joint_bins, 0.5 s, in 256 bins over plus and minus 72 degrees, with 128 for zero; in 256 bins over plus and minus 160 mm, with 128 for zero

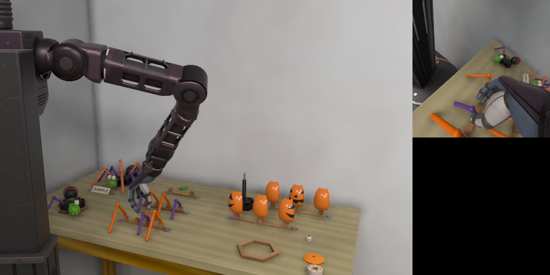R joints 7 82 -67 109 84 -23 -48, 218 -311 78, -18 -16 -97, 41 88 -22, 28, tips 12 19 105, 20 59 105, 5 59 105, -8 34 56, -18 33 50. Torso joints 839. Base. Camera -1008 -462 611, 97 -4 -24, -4 -100 0

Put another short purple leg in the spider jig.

127 123 127 121 133 130 119 85 128 128 128 128 128 128 128 128 128 128 128 128 128 128 128 128 128 128 128
